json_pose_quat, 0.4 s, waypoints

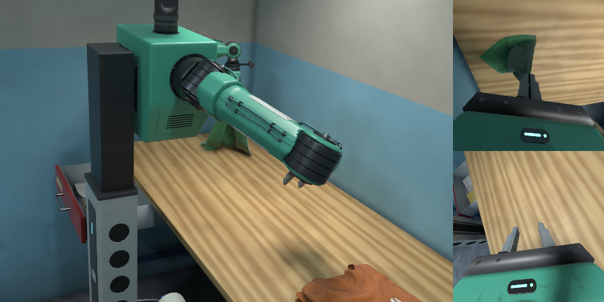R 398 -254 1007, -1 64 -77, 94 -26 -22, 42. L 562 474 1066, 1 -13 -99, -26 -96 12, 3. Base. Camera -517 -1455 1696, 45 81 -37, 89 -46 6
{"right": {"position": [0.398, -0.254, 1.007], "rotation": [0.278, -0.770, -0.541, -0.191], "gripper": 0.042}, "left": {"position": [0.562, 0.474, 1.066], "rotation": [0.065, 0.989, -0.133, 0.014], "gripper": 0.003}, "base": [0.000, 0.000, 0.000]}

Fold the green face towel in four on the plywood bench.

{"right": {"position": [0.397, -0.254, 1.007], "rotation": [0.277, -0.770, -0.541, -0.192]}, "left": {"position": [0.551, 0.454, 1.087], "rotation": [0.077, 0.977, -0.198, 0.024], "gripper": 0.000}}
